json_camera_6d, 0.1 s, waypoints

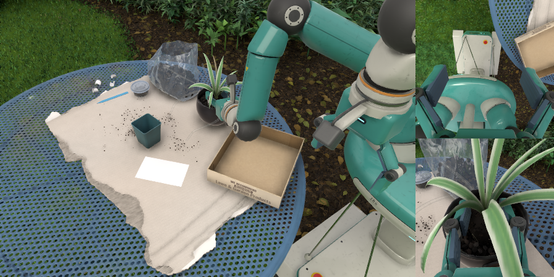R 28 -139 1017, -32 -48 82, 95 -21 25, 40. L 210 42 484, 0 70 71, -56 -59 58, 96. Camera 729, 1 -70 -71
{"right": {"position": [0.028, -0.139, 1.017], "rotation": [-0.048, -0.853, -0.520, 0.945, -0.207, 0.252], "gripper": 0.040}, "left": {"position": [0.210, 0.042, 0.484], "rotation": [-0.828, 0.395, -0.397, -0.560, -0.590, 0.581], "gripper": 0.096}}

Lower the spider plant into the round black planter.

{"right": {"position": [0.055, -0.110, 0.972], "rotation": [-0.048, -0.853, -0.520, 0.945, -0.207, 0.253], "gripper": 0.040}, "left": {"position": [0.209, 0.042, 0.484], "rotation": [-0.828, 0.395, -0.397, -0.560, -0.590, 0.581], "gripper": 0.096}}
